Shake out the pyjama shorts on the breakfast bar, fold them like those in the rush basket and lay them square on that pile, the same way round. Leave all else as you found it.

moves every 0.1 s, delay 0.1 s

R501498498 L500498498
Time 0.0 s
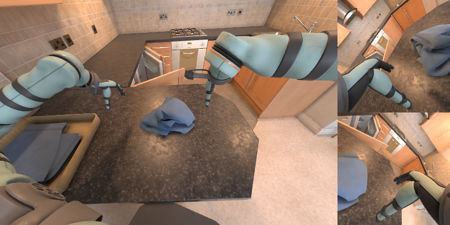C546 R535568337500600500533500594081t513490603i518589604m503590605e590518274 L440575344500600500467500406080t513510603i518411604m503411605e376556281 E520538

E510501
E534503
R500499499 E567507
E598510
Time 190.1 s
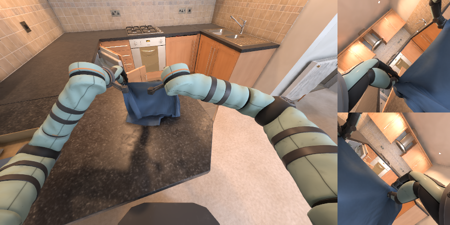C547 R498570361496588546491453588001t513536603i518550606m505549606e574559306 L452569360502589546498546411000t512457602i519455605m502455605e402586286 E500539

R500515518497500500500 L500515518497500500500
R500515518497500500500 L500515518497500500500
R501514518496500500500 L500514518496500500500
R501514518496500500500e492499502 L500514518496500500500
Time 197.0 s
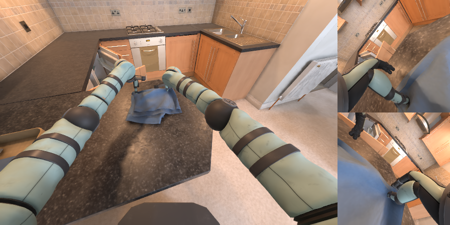C547 R497606399498598517490482598001t514536603i518549606m505549606e538560304 L449605398500600498515498401071t513503604i518418606m503419605e433568304 E500539

hold
hold
L501502498499500500500
L501506497498500500500
L501508497498500500500
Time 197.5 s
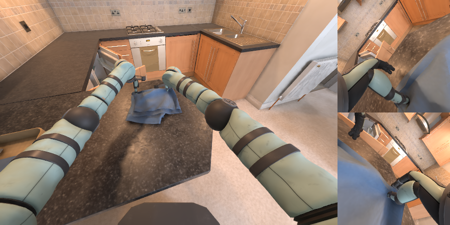C547 R497606399498598518490482598001t514536603i518549606m505549606e538560304 L449607398500600497515497401071t513503604i518418606m503419605e434568304 E500539

L501508498498500500500
hold
L501501497
L501501497500500500500
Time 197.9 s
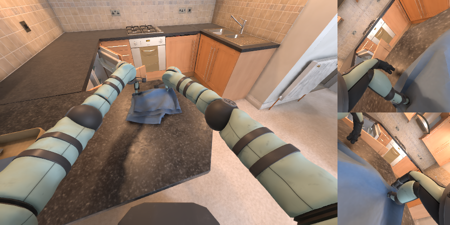C547 R497606399498598518490482598001t514536603i518550606m505549606e537560304 L449609398501600495515495401072t512503604i518418606m503419605e436567305 E500539

Lt501500501
hold
hold
L500501497
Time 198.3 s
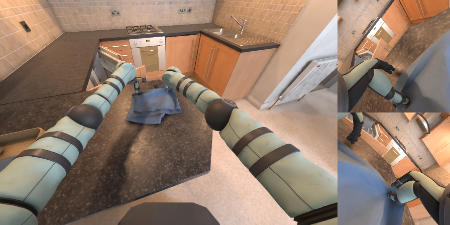C547 R497606399498598518490482598001t514536603i518549606m505549606e538560304 L449609398501600494515494401072t512503605i518418606m503419605e436566305 E500539

L500503497
L501504497
L501504497
L500505498
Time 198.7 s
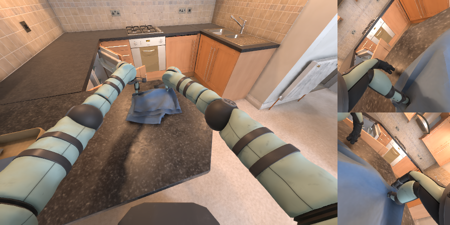C547 R497606399498598518490482598001t514536603i518550606m505549606e537560304 L450610398501600494515494401071t512503605i518418606m503419605e437566305 E500539

L500506498
L500498498500500500500
L500498498
Lt501501499
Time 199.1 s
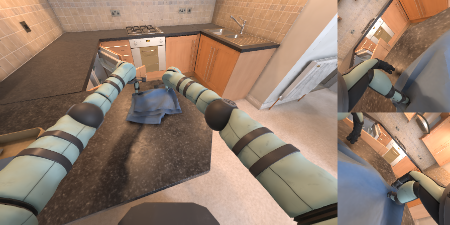C547 R497606399498598517490482598001t514536603i518550606m505549606e537560304 L449609398501600493515493401071t513503605i518418606m503419605e438565305 E500539

hold
hold
Lt501499500
hold
L501501497500500500500
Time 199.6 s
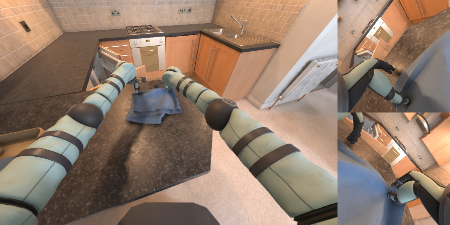C547 R497606399498598518490482598001t514536603i518549606m505549606e538560304 L449609398501600493515493401072t513504604i518418606m503419605e437566305 E500539

L501501497499500500500t501498501
L501501497498500499500
L500501497497500499500t501496501i500502500m500503500
L501500496498500500500t500494501m500501500
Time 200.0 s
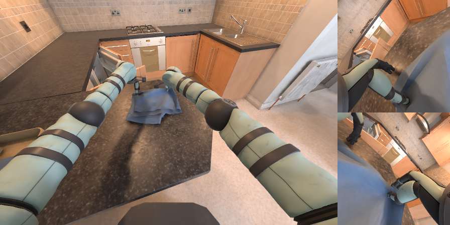C547 R497606399498598518490482598001t514536603i518549606m505549606e538560304 L450610398502600491514491401072t513503604i518418606m503419605e440563306 E500539

L501500494499500500500t500483501i500509501m500505500
L500500494499500500500t500496500i500503500
L500501494498500500500i500503500m500505500
L500501494498500500500t501505499i500501499m500504500
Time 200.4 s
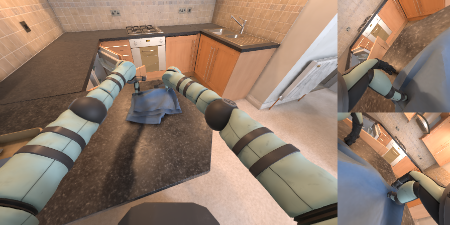C547 R497606399498598518490482598001t514536603i518550606m505549606e538560304 L450610397502599487514487402060t512497605i518424606m503423605e443559307 E500539

L501500494m500505500
L501501494499500500500i500503500m500504500
L500500493498500500500t500502500i500505500m500505500
L500500492498500500500m500505500
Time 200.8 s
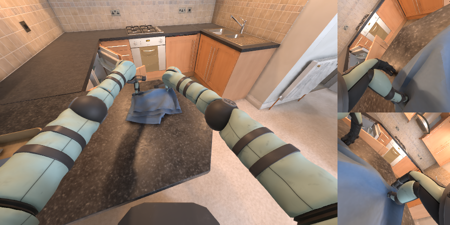C547 R497606399498598517490482598001t514536603i518549606m505549606e538560304 L450610396502599484514484402060t513500604i518425605m504428605e444558306 E500539

L501501492498500500500m500505500
L500501492498500500500i500505500m500504500
L500500492498500500500i500505500m500505500
L500500492498500500500
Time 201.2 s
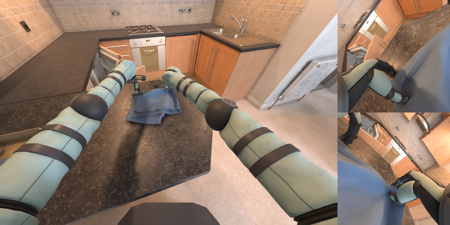C547 R497606399498598518490482598001t514536603i518549606m505549606e537560304 L450610395503598482514482403057t513500605i518428605m504433605e444558307 E500539

L500500492498500500500i500505500
Li500505500
L500500494499500500500i500505500
L500500495t500494501i500503500m500502500
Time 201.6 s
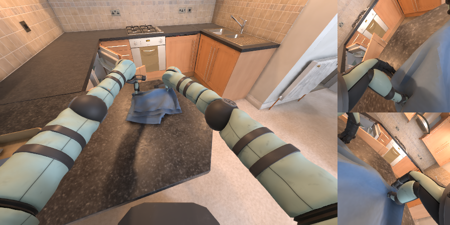C547 R497606399498598518490482598001t514536603i518549606m505549606e538560304 L450610394503598480514480403053t513500605i518433605m504437605e443558306 E500539

Lt501481500i500510499m500507499
Lt502466496i499518496m500511497
Lt503460491i499523493m500513496e505496500
Lt503463487i499523492m500516495
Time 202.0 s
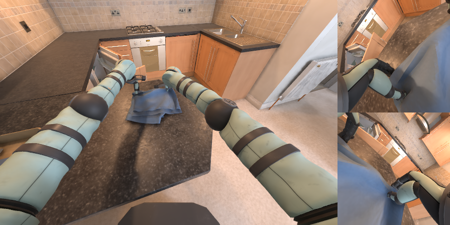C547 R497606399498598518490482598001t514536603i517550606m505549606e537560304 L450610394503598479514479403025t514483605i517446603m504444604e445556307 E500539

Lt503471487i500519493m500516496
Lt499509502i501488504m500493504
Lt499515503i503480504m500481504
Lt499517502i504478503m501478502
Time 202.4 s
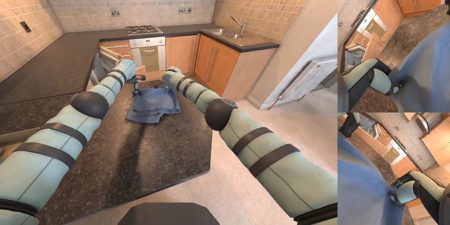C547 R497606399498598518490482598001t514536603i517550606m505549606e537560304 L450610394503598479514479403012t513474603i515448604m503450604e445556307 E500539

Lt499515501i504487501m501486500
Lt500512500i501497500m500498499
Lm500503500
Lt500504500i500501500m500504500
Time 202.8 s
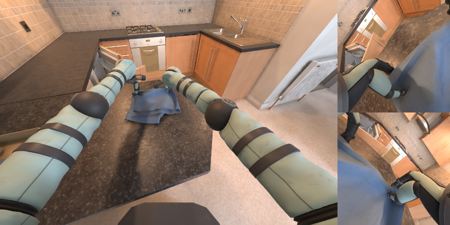C547 R497606399498598518490482598001t514536603i517550606m505549606e537560304 L450610394503598479514479403044t512490605i519434606m504433605e445556307 E500539

Lt500501500i500502500
Lt500498500
Lt500497500i500502500
Lt500495500
Lt500495500i499502500
Lt500495500i499502500
Lt501498500
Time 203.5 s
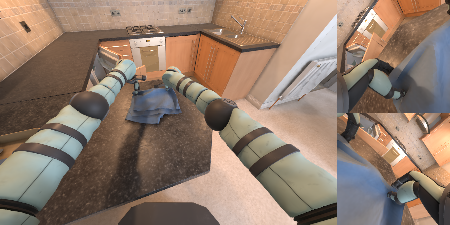C547 R497606399498598518490482598001t514536603i517550606m505549606e537560304 L450610394503598479514479403038t512488605i518436605m504436605e445556307 E500539

Lt501489499i500508499m500504499
Lt502480496i500513497m500507498
Lt502478495i500514497m500508498
Lt501486497i500508498m500506499
Lt500495499i500502500m500503500
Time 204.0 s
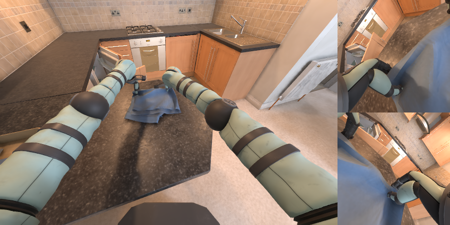C547 R497606399498598518490482598001t514536603i517550606m505549606e537560304 L450610394503598479514479403016t513474602i518447603m504443604e445556307 E500539

Lt500500501i500500501m500502501
Lt500500501
L500500495t500501501i500500501m500500501
L500500494t500502500i500498500m500499500
L500500493501500500500t500504501i500496500m500498500
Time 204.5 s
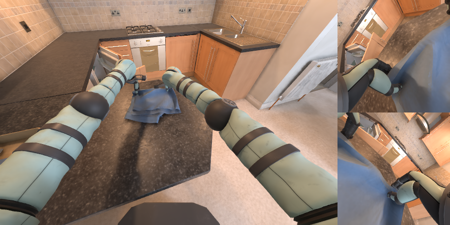C547 R497606399498598518490482598001t514536603i517550606m505549606e537560304 L450610394503598479514479403017t513475603i518446605m504444605e445556307 E500539

L500499492t499502501i500499500m500501500
L499499493t500498500i500504500
L500500494501500500500t501489497i500510498m500505499
L501500493t502478492i499517495m500508497
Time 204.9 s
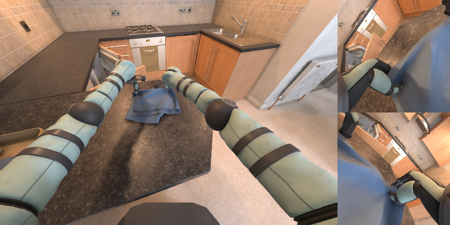C547 R497606399498598518490482598001t514536603i517550606m505549606e538560304 L450610392503598480514480403016t513474603i518446605m504444605e438565305 E500539

L501499494501500500500t504468484i499523490m500512495
L500499494t504470484m500511495
L500500495501500500500i500519491m500509496
L499500495t505472485m501509497
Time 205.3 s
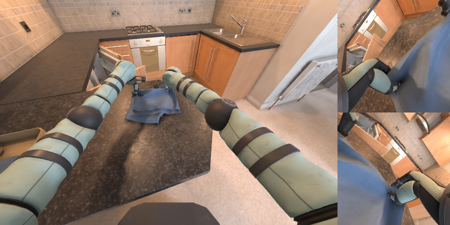C547 R497606399498598518490482598001t514536603i517550606m505549606e537560304 L451609391503598482514481403004t511468602i515451603m503450603e435569304 E500539

L499499494501500500500t506472485i502520491m501509497
Lt506472484i501521490m501510496
Lt506471484i501522490m500511496
hold
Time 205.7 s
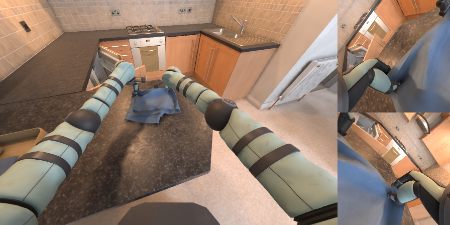C547 R497606399498598518490482598001t514536603i517550606m505549606e538560304 L450609390503598482514482403004t512467602i517451604m504450604e434571304 E500539

Li499522489
Lt505470483i499523489m500512495
hold
hold
Lt505469482i498523488m501512494
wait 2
R502494496501500500500 L501495497503500501500i498523488
R502491496503500500500 L501490496506500502500
